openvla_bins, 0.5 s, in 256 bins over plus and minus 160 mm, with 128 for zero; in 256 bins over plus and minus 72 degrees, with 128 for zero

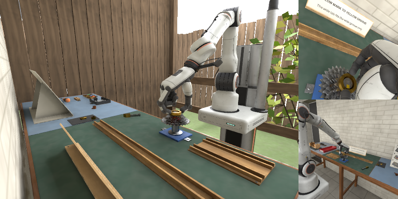R 109 59 681, 2 97 22, -94 9 -32, 22, tips 24 37 155, 24 98 156, 9 62 105, -14 57 94, -31 55 85. Base. Camera 302, -2 -97 -22

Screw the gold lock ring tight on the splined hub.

128 128 128 130 190 142 10 128 131 127 128 125 127 128 128 122 128 128 122 129 129 123 128 128 128
